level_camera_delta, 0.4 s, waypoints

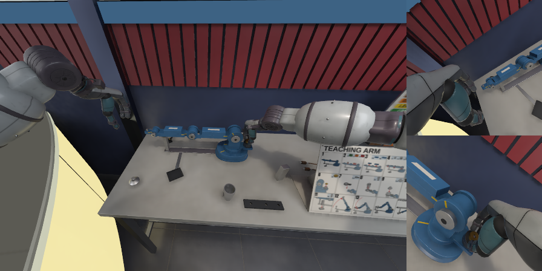R 261 515 599, 1 100 3, -11 -3 99, 25, tips 20 35 153, 30 80 154, 5 80 153. L -350 307 491, 1 100 0, -5 0 -100, 59, tips 22 -18 153, 30 -97 155, 6 -97 155. Base. Head 3 39. Camera 1480, 0 63 78, 100 0 0

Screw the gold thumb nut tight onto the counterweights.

R501499501500500501484t502510498i499495499m501498500 L501499499501501500499t500501500i501500500m500501500 B500500500
